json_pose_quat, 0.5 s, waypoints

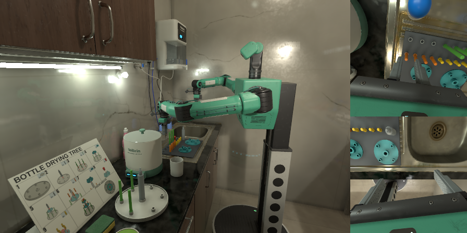R 438 -373 292, 0 -1 -100, 0 -100 1, 110. L 657 -24 164, 0 -1 -100, -18 -98 1, 27. Base. Camera 358 1283 609, 16 -96 -23, -99 -16 -2
{"right": {"position": [0.438, -0.373, 0.292], "rotation": [0.003, 1.000, 0.001, -0.001], "gripper": 0.110}, "left": {"position": [0.657, -0.024, 0.164], "rotation": [0.003, 0.996, -0.091, 0.001], "gripper": 0.027}, "base": [0.000, 0.000, 0.000]}

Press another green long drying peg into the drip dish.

{"right": {"position": [0.436, -0.382, 0.290], "rotation": [-0.002, 1.000, 0.001, -0.001]}, "left": {"position": [0.655, -0.032, 0.165], "rotation": [-0.001, 0.996, -0.091, 0.001]}, "base": [-0.019, -0.102, 0.000]}
